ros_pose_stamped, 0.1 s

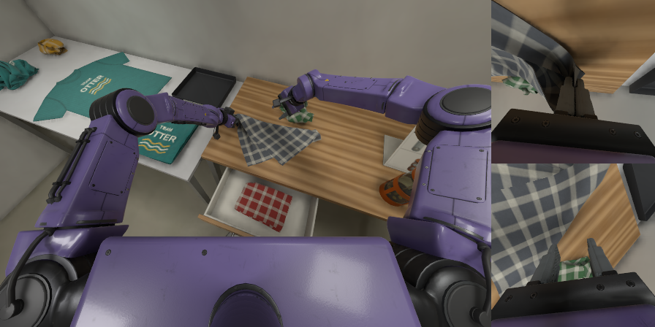R 661 -147 989, 37 28 -88, 70 54 47, 47. L 697 38 902, 56 -53 -64, 69 72 0, 6. Base. Head 0 62. Camera 115 1 1522, 47 0 -88, 0 -100 0
right_pose: {position: {x: 0.6609, y: -0.1473, z: 0.9890}, orientation: {x: 0.430, y: 0.870, z: 0.216, w: 0.106}}
right_gripper: {position: 0.0473}
left_pose: {position: {x: 0.6975, y: 0.0381, z: 0.9020}, orientation: {x: 0.337, y: 0.842, z: -0.156, w: 0.393}}
left_gripper: {position: 0.0063}
base: {forward: 0.0000, left: 0.0000, turn_left: 0.000}
head: {pan: 0.001, tilt: 1.083}

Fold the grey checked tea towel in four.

right_pose: {position: {x: 0.6591, y: -0.1552, z: 0.9887}, orientation: {x: 0.438, y: 0.866, z: 0.215, w: 0.108}}
left_pose: {position: {x: 0.6939, y: 0.0192, z: 0.9018}, orientation: {x: 0.347, y: 0.837, z: -0.161, w: 0.391}}
left_gripper: {position: 0.0000}
base: {forward: 0.0036, left: 0.0000, turn_left: 0.011}
